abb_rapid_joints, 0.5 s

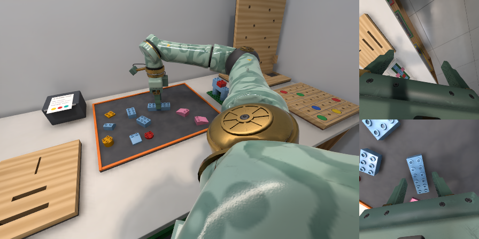R joints 89 94 -65 96 -126 113 -56, 450 -573 42, 0 -1 -100, 37 -93 1, 58. L joints 151 29 -100 98 163 -116 106, 511 110 236, 1 0 -100, 0 100 0, 110. Torso joints 113. Base. Head -73 39. Camera 206 -82 390, 23 -74 -64, -96 -29 0
T_ROB_R: MoveAbsJ [89.0,93.8,-64.6,96.1,-126.1,113.3,-56.0], vmax, fine, tool0;
T_ROB_R: g_MoveTo 57.9;
T_ROB_L: MoveAbsJ [150.7,28.6,-100.2,97.9,163.2,-115.8,106.3], vmax, fine, tool0;
T_ROB_L: g_MoveTo 110.0;
Set_torso [112.5];
Set_base [0.0,0.0,0.0];
Set_head [-72.9,39.4];

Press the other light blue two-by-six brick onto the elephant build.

T_ROB_R: MoveAbsJ [87.3,94.0,-66.7,96.2,-123.6,107.9,-53.3], vmax, fine, tool0;
Set_base [-0.2,0.0,0.0];
